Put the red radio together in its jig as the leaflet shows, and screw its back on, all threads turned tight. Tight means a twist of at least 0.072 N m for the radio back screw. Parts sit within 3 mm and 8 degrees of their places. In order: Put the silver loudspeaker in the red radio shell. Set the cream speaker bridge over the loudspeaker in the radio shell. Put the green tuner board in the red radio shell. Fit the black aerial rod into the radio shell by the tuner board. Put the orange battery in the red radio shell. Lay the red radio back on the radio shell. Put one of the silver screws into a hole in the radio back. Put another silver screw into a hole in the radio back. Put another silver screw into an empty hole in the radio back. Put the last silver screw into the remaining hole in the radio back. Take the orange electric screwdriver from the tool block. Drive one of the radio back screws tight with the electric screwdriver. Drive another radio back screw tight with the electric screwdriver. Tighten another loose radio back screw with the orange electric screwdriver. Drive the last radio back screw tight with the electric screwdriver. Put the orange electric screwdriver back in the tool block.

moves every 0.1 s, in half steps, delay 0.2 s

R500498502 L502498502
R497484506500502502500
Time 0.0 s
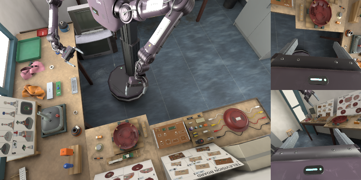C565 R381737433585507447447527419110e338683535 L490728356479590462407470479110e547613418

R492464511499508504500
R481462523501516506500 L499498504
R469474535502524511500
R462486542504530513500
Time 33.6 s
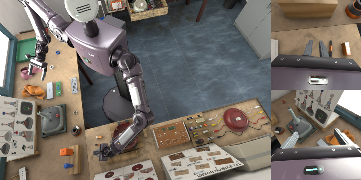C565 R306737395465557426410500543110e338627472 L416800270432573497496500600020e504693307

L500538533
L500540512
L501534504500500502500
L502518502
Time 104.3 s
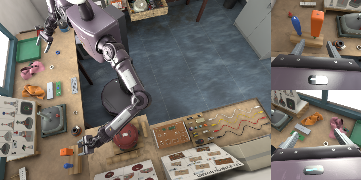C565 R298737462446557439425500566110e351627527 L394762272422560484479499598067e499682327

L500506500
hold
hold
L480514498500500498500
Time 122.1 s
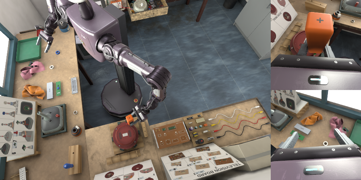C565 R298738462446557438425500566110e350628527 L479765318428556459452501587042e521653342

L500516500
hold
L500516500
hold
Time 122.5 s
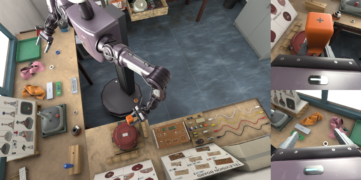C565 R298737462446557438425500566110e350628527 L479765317427556460452500587042e521653342

hold
L500516500
hold
hold
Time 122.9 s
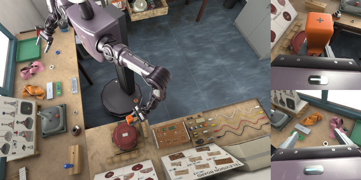C565 R298737462446557438425500566110e350628527 L479765317428556460452500587042e521653342

hold
L500516500
hold
hold
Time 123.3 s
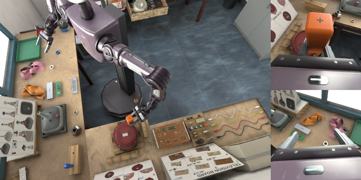C565 R298737462446557438425500566110e350628527 L479765317428556460452500587042e521653342

hold
hold
hold
hold
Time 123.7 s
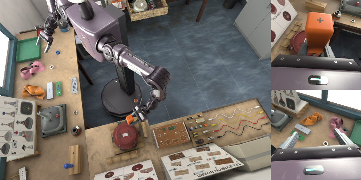C565 R298737462446557438425500566110e350628527 L479765317428556460452500587042e521653342

hold
hold
hold
hold
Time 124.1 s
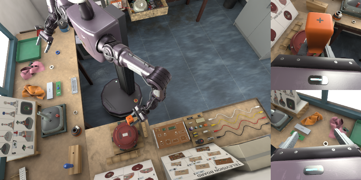C565 R298737462446557438425500566110e350628527 L479765317428556458450500586042e521653342

hold
L500512502500502498500
L500508502500498498500
L500506500500494498500
L500502500502492500500
L502498500502492500500
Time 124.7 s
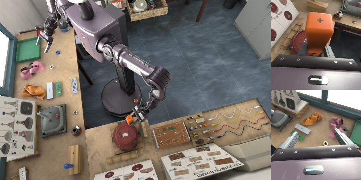C565 R298737462446557439425500566110e350628527 L478765317429556457449501586042e521653342

L500490502500494500500
L500474502
L498460502
L482448497500502500500
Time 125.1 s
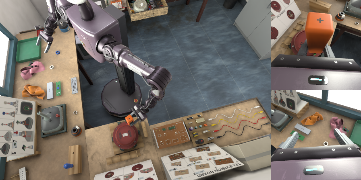C565 R299737461446557439425500566110e350627527 L478764317431557454444500583042e521652342

L459444488500504502500
L435456476500508502500e503458525
L416476468500510500500
L411488465500508500500
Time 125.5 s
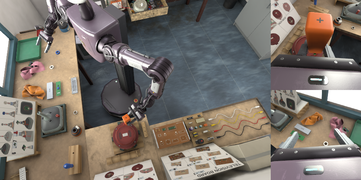C565 R299737462446557439425500566110e350627527 L472754315430556455446500584042e521641347

L418498470500508500500
L450520483
L485536495
L502526502
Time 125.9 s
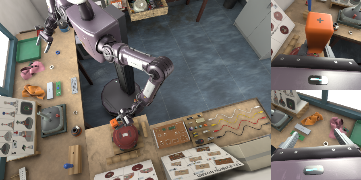C565 R298737462446557439425500566110e350627527 L454753307428557460452500588042e521640348

hold
hold
hold
L490510512
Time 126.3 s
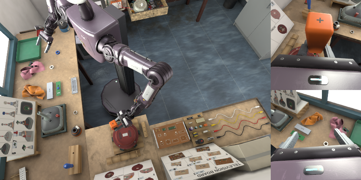C565 R299737462446557439425500566110e350627527 L453758307428557460452500587042e521646344

L480522521
L482526519
L492526511
L499526506
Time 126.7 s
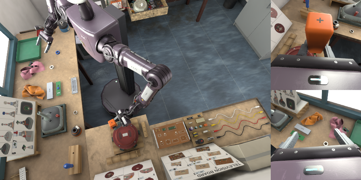C565 R298737462446557439425500566110e350628527 L450761310428557460452500587042e521649343

L501522504
L503516505
L502518502
hold
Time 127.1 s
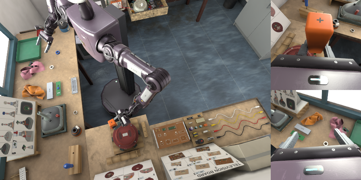C565 R299737462446557438425500566110e350627527 L450764311427556459451500587042e520654341

hold
hold
hold
hold
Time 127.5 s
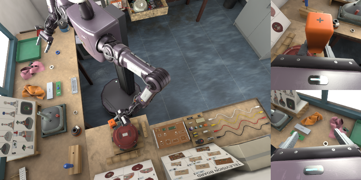C565 R298737462446557438425500566110e350628527 L450764311427556459451501587042e520654340

L502518500
hold
hold
hold
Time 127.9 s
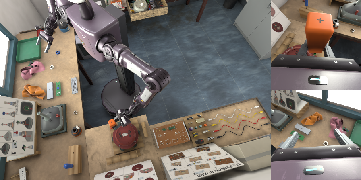C565 R299737462446557438425500566110e350628527 L450765311427556459451500587042e520654340

hold
hold
L502518500
hold
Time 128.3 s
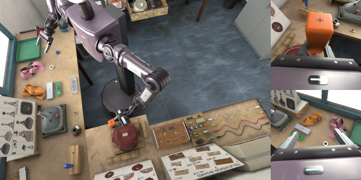C565 R298737462446557438425500566110e350628527 L450765311427556459451500587042e519654340

hold
hold
hold
hold
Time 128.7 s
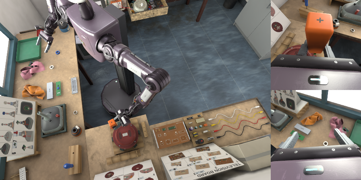C565 R298737462446557438425500566110e350628527 L450765311427556459451500587042e519654340

hold
hold
hold
L502514502
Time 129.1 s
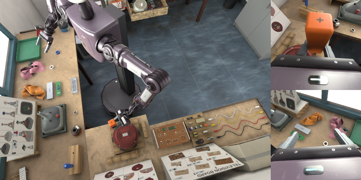C565 R298737462446557438425500566110e350628527 L450765311428556459451500587042e519655340

hold
hold
hold
hold
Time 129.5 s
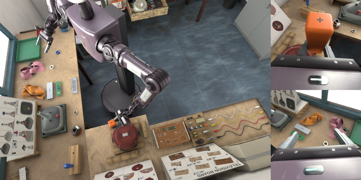C565 R298737462446557439425500566110e350628527 L450765310428556458449500586042e519655340

L502512502500502498500
L502508502500498498500
L502506502500494500500
L502502502500492500500
L500498502502494500500
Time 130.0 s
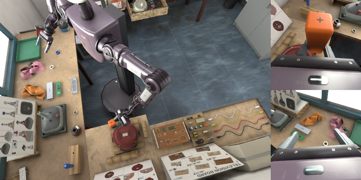C565 R298737462446557439425500566110e350628527 L450765310429556457448500586042e519655340

L500490500502496500500
L502474502
L498460502
L476454489498502502500
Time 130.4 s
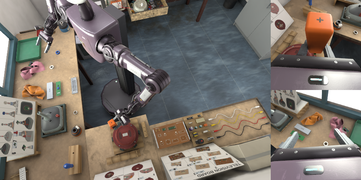C565 R298737461446557439425500566110e350627527 L449764310431556455445500583042e519654340

L450458476498508502500
L427470464500512500500
L417482456500514500500
L413488453500516500500
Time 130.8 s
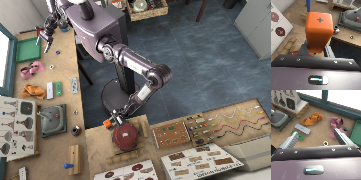C565 R299737462446557439425500566110e350627527 L442756307429556457448500585042e521648343

L413490455500516500500
L415488455500514502500
L413486455500514502500
L412486457500514500500
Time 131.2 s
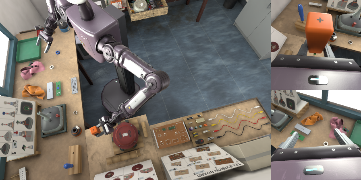C565 R298737461446557439425500566110e350627527 L422754296425556466458500591042e519655340

L412488457498514500500
L413488455498516500500
L413488455500514500500
L413486455500514502500
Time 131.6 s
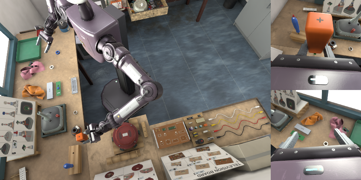C565 R298737462446557439425500566110e350627527 L402752286421556474469500595042e513667333

L414488457500514502500e431546467
L416492458500514500500
L424498461498514500500
L453520477
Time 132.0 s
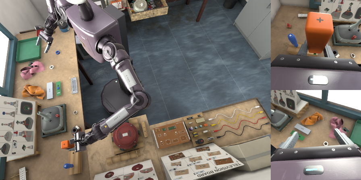C565 R298737462446557439425500566110e351627527 L383750275419556484480499598042e500679326

L485536493
L504528503500500502500
hold
hold
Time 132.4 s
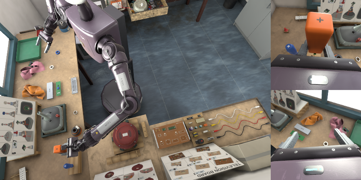C565 R298737462446557439425500566110e351627527 L374756271418556488485500599042e487685322

hold
L496512489
L493526480
L497530485
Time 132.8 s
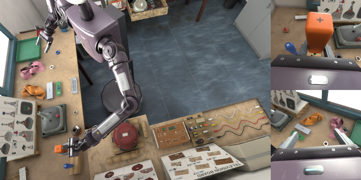C565 R299737462446557439425500566110e351627527 L374756271418556488485500599042e487686323

L501526494
L504530501
L503538505
L502548502
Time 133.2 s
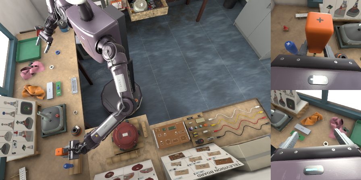C565 R298737462446557439425500566110e351627527 L373763267418556488485500599042e482689322

L500554502
L502546502
L502532500
L502514502
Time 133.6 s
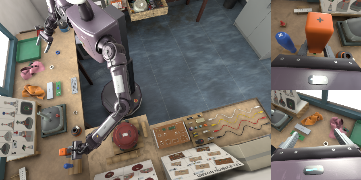C565 R298737462446557439425500566110e351627527 L373775268418556488485500599042e477695323

hold
hold
hold
L502498500500500500524
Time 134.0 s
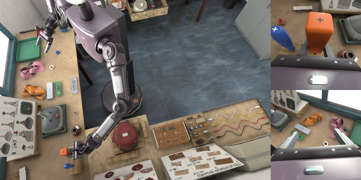C565 R298737462446557439425500566110e351627527 L373778268418556488485500599042e475697324

hold
hold
hold
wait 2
L506498503
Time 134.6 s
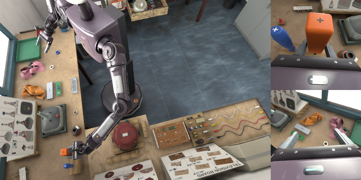C565 R298737462446557439425500566110e351627527 L373778267418556488485500599059e475697324

L526484505
L548468507
L563456510
L569448513
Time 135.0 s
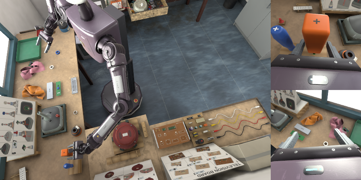C565 R298737462446557439425500566110e351627527 L375777268418556487485500599066e477696324

L573442514
L569438513
L555444508
L539456507
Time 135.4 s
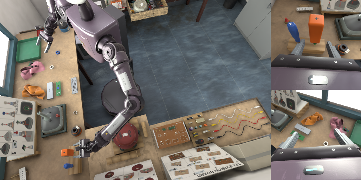C565 R299737462446557439425500566110e351627527 L390766270418556487485500599066e494686325

L521476506
hold
L502498500
hold
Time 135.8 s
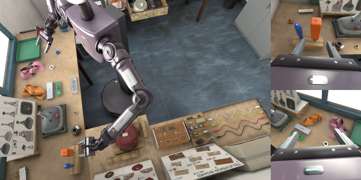C565 R299737462446557439425500566110e351627527 L399757272418556487485500599066e503678328

hold
hold
hold
L500498502
hold
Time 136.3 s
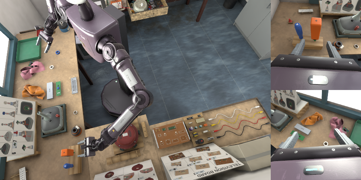C565 R298737462446557439425500566110e351627527 L399757271418556488485500599066e503678328

hold
hold
hold
hold
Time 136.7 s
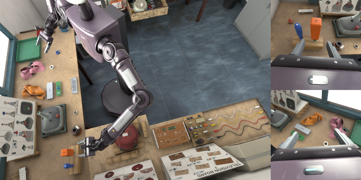C565 R298737462446557439425500566110e351627527 L399757271418556488485500599066e503678328

hold
hold
hold
hold
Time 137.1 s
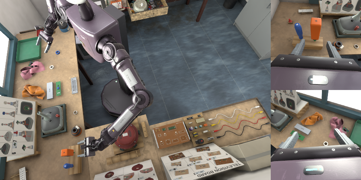C565 R298737462446557439425500566110e351627527 L399757271418556488485500599066e503678328

hold
hold
hold
hold
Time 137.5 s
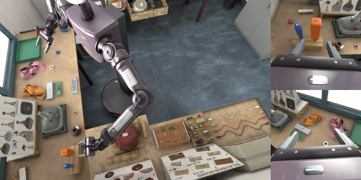C565 R298737462446557439425500566110e351627527 L399757271418556488485500599066e503678328

done
